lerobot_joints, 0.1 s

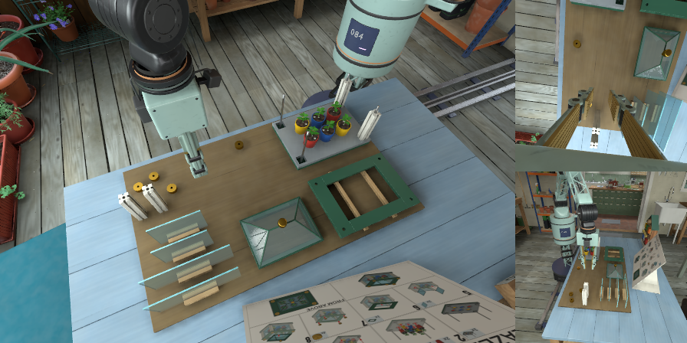R joints -2 55 66 0 59 28, 1018 32 171, 1 0 -100, 43 90 0, 39. Torso joints 167. Base. Camera 1168 357 680, -38 -34 -86, -66 75 -1
{"j1.pos": -2.0, "j2.pos": 55.1, "j3.pos": 65.7, "j4.pos": -0.3, "j5.pos": 58.6, "j6.pos": 27.8, "grip.pos": 22, "t1.pos": 166.9, "forward.pos": 0.0, "left.pos": 0.0, "turn_left.pos": 0.0}

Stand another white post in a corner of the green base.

{"j1.pos": -1.9, "j2.pos": 55.4, "j3.pos": 65.1, "j4.pos": -0.1, "j5.pos": 59.3, "j6.pos": 27.6, "grip.pos": 22, "t1.pos": 166.9, "forward.pos": 40.1, "left.pos": -18.8, "turn_left.pos": -0.1}
